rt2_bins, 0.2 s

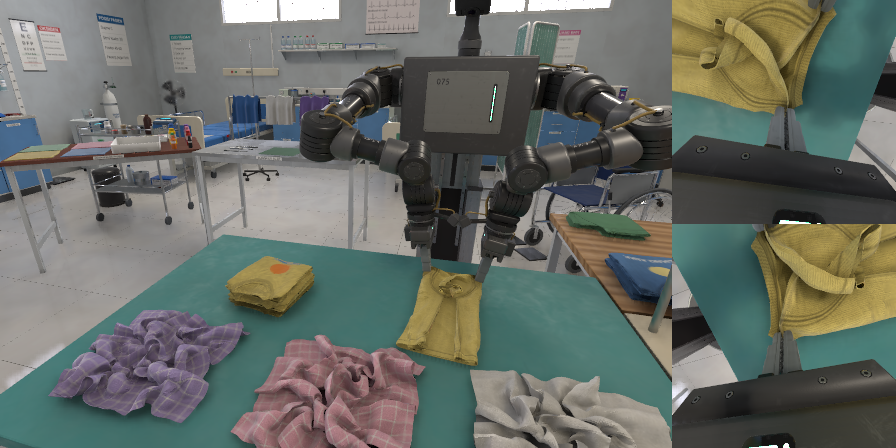R 405 -55 810, 0 18 -98, 100 -8 -1, 2. L 425 76 810, 0 -18 -98, -100 8 -2, 2. Base. Camera 1306 -47 1277, -89 -25 -37, -27 96 0

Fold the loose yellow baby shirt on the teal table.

0 120 128 131 128 126 127 255 121 128 131 128 126 130 255 128 128 128
